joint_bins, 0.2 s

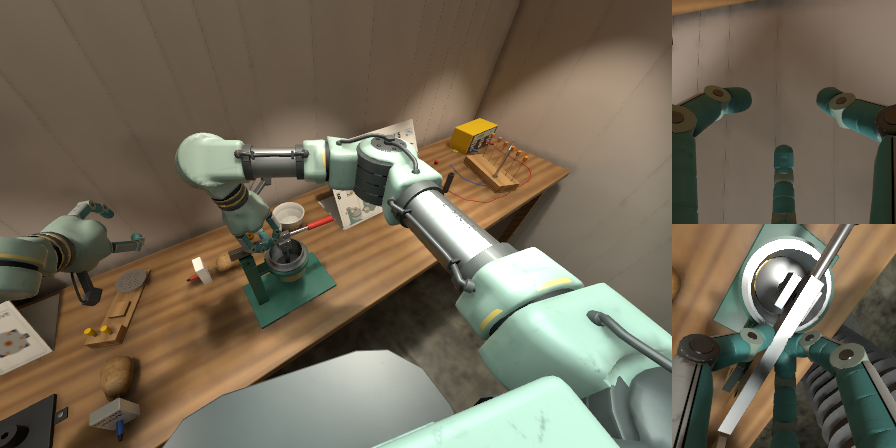R joints 87 2 -86 81 128 -133 -73, 514 17 238, 9 -23 -97, -94 -35 0, 5, tips 0 -16 146, 3 5 145, -7 5 144. L joints 78 65 -81 130 58 -85 39, 563 305 306, 81 1 -58, -32 85 -42, 58, tips 0 37 147, 32 -18 147, -32 -19 147. Torso joints 465. Base. Head -17 45. Camera 105 -21 682, 67 -21 -71, -29 -96 0

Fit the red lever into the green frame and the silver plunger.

128 128 128 127 128 128 128 42 128 128 128 128 128 128 128 128 128 128 128 128 128 128 128 128 104 128 128 128 128 128 128 128 128 128 128 128 128 128 128 128
